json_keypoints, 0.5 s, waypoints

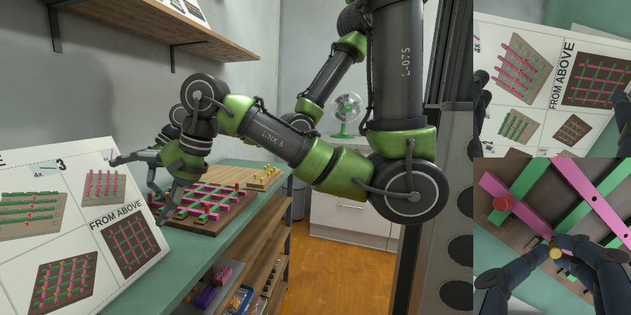R 588 92 73, -3 -3 -100, -66 -75 4, 3, tips 0 -10 145, 12 10 146, -12 8 147. L 471 302 167, 81 17 -56, -55 -12 -83, 126, tips 0 75 145, 12 -74 147, -12 -74 147. Base. Camera 100 659 336, 40 -89 -21, -91 -41 0
{"right": {"points": [591.9, 95.3, 192.9, 595.7, 100.3, 72.5, 580.9, 83.3, 73.5], "thumb": [0.0, -10.3, 145.2], "index": [11.5, 10.5, 146.3], "middle": [-11.5, 8.3, 146.5]}, "left": {"points": [373.7, 281.9, 234.2, 430.5, 293.6, 106.3, 511.0, 310.7, 227.0], "thumb": [0.0, 75.2, 145.4], "index": [11.5, -74.1, 146.5], "middle": [-11.5, -74.1, 146.5]}, "base": [0.0, 0.0, 0.000]}

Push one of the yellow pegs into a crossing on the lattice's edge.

{"right": {"points": [592.2, 95.6, 180.7, 595.1, 99.7, 60.3, 582.0, 84.6, 61.2], "thumb": [0.0, -5.1, 143.2], "index": [11.5, 5.4, 144.2], "middle": [-11.5, 4.1, 144.7]}, "left": {"points": [374.0, 282.1, 234.1, 430.7, 293.9, 106.1, 511.3, 310.9, 226.7]}, "base": [-0.1, -0.2, 0.000]}
